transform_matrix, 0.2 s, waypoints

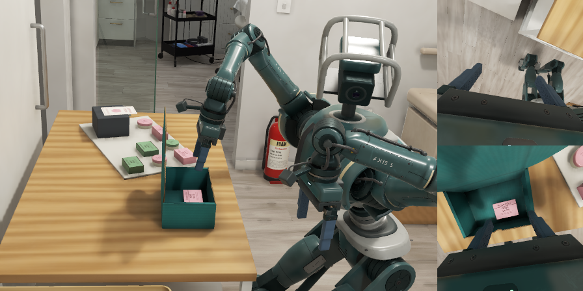R 434 -36 989, 21 -3 -98, -14 -99 1, 74. L 281 394 1032, 0 0 -100, 0 -100 0, 110. Base. Camera 749 1290 1639, -25 -88 -40, -97 23 8
right matrix: 0.969 -0.137 0.208 0.434 -0.132 -0.991 -0.035 -0.036 0.211 0.006 -0.977 0.989; gripper: 0.074
left matrix: 1.000 0.000 -0.001 0.281 0.000 -1.000 -0.001 0.394 -0.001 0.001 -1.000 1.032; gripper: 0.110
base: 0.000 0.000 0.000

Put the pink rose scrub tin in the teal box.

right matrix: 0.969 -0.137 0.206 0.422 -0.133 -0.991 -0.036 -0.074 0.209 0.008 -0.978 1.019
left matrix: 1.000 0.000 -0.001 0.281 0.000 -1.000 0.000 0.394 -0.001 0.000 -1.000 1.032
